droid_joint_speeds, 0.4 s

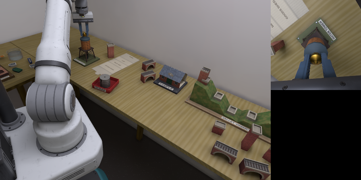R joints -62 48 62 0 70 168, 381 598 978, -1 -1 -100, -96 28 1, 23. Torso joints 482. Base. Camera 24 -453 1430, 46 63 -63, 84 -55 6

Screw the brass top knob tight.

[0.00, 0.00, 0.00, 0.00, 0.00, 0.01, 0.70, 0.000, 0.000, 0.000, 0.000]
